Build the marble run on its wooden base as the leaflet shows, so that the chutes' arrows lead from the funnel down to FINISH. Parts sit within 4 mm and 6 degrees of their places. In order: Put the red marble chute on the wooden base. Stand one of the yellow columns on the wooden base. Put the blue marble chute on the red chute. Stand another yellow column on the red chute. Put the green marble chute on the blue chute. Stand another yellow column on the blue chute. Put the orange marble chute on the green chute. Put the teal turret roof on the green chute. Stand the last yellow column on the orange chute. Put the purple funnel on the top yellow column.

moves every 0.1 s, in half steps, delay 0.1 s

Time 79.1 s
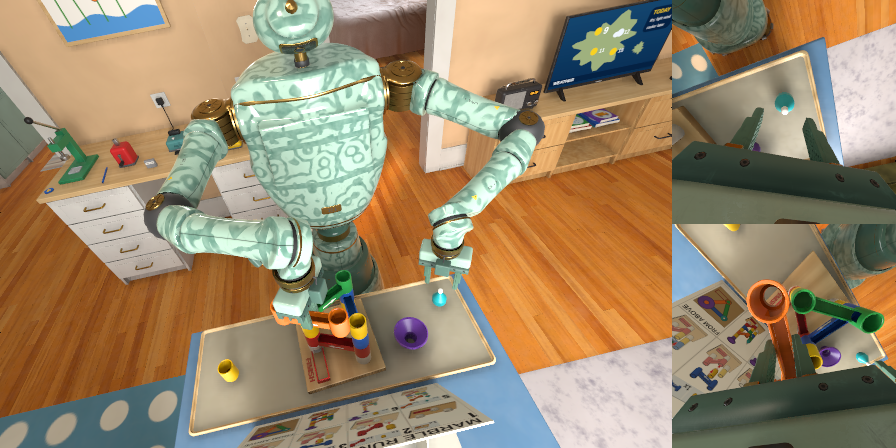C544 R470648332500600500528500596023e406602366 L544683370500600500593500464056e594610419

R509502511 L502530498500498500500
R518504519500498500500 L502550498
R525506526 L500562500
R526508528 L498560502
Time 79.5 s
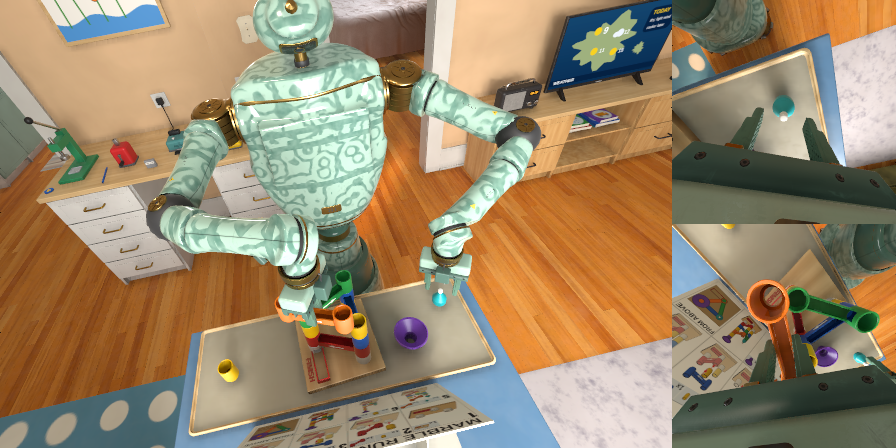C544 R473648335500600500528500596023e407602366 L544691369500600500594500465056e593613419

R524510528502500500500 L500550502
R519510521 L500534500
R514510516 L500522502
R507510509500498498500 L500510500
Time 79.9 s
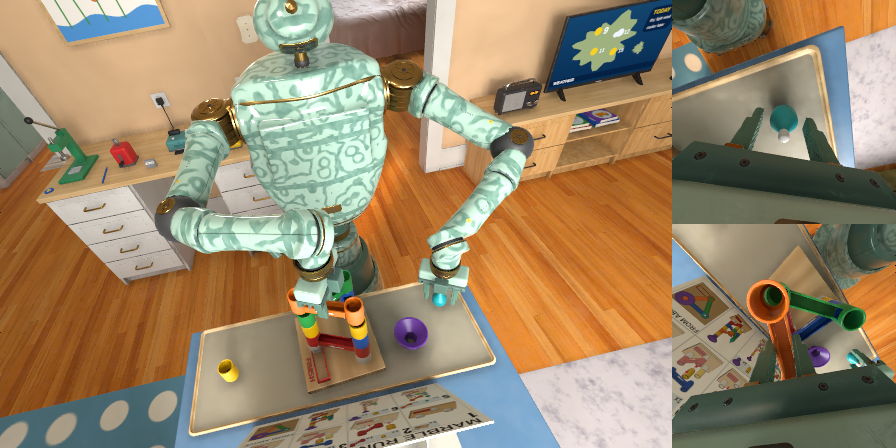C544 R477651340500600501528499596023e410604366 L544701369500600500594500465056e590619419

R502512502 L500502500500500500460
R498512500 L498498502500500500460
R498512500 L500498502500500500462
R500512502
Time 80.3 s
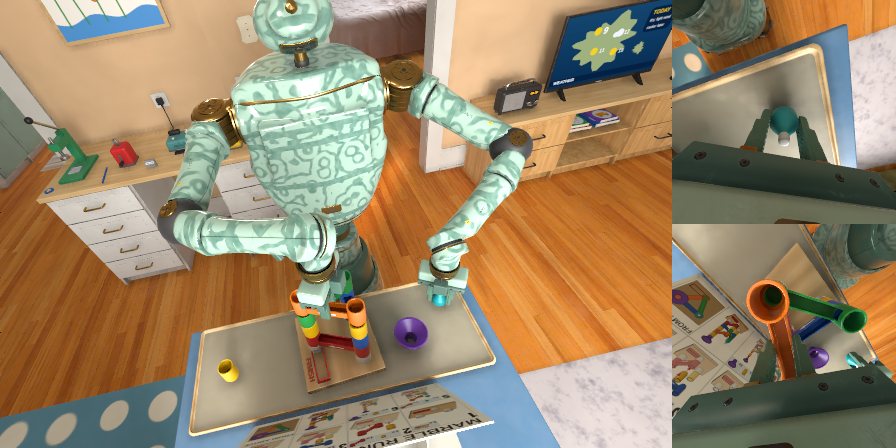C544 R478653341501600501527499596023e410606366 L544702369500600500594500465036e590620419

R500512502
R500510502
R500506500
R500504500
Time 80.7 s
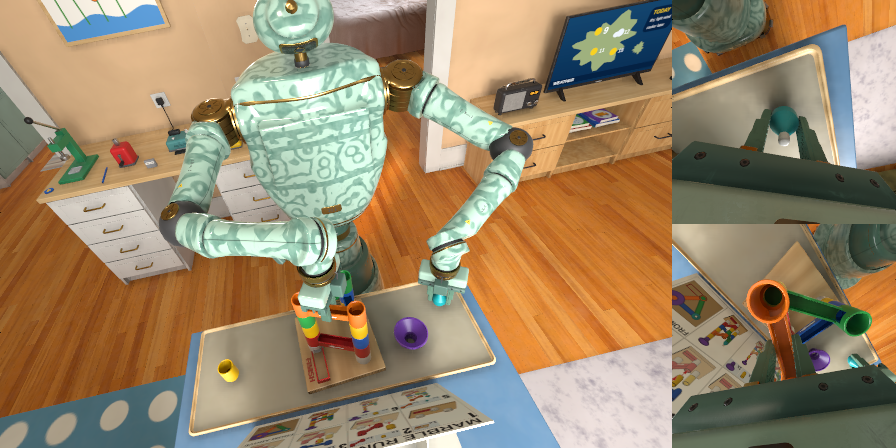C544 R478656341501600501527499596023e410608367 L544702369500600500594500465036e590620419

hold
hold
R500504500500502500517
hold
hold
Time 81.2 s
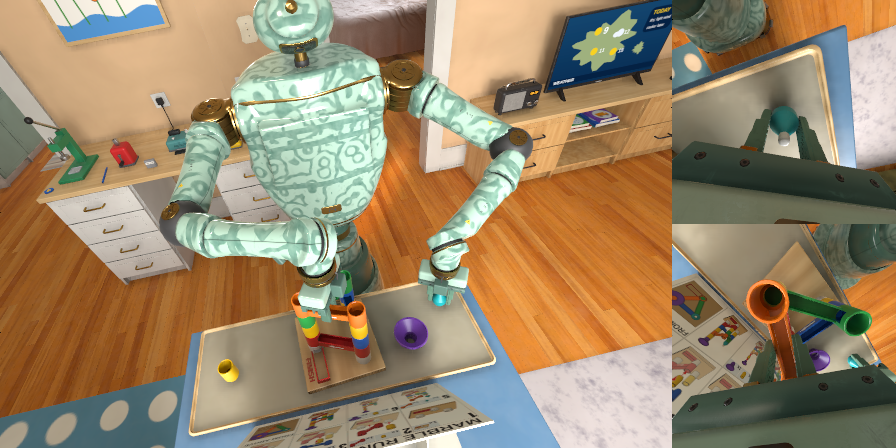C544 R478656341501600501527499596038e410608367 L544702369500600500594500465036e590620419

R500498502
R498490502 L500492500
R498476502 L500478500
R490456501 L490460499
